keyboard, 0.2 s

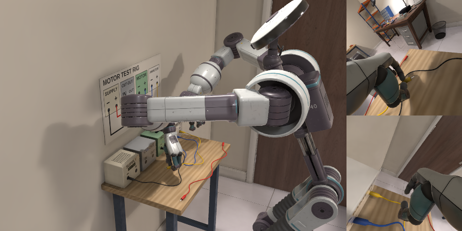R 132 852 1777, -1 100 1, 60 0 80, 12, tips 24 36 133, 26 81 135, 9 55 92. L -5 874 1392, 0 100 0, -48 0 88, 0, tips 26 -44 133, 28 -70 134, 9 -56 79. Base. Camera 931, 0 40 92, 100 0 0

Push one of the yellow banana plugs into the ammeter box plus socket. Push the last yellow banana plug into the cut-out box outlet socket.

R> d17 s6 e8
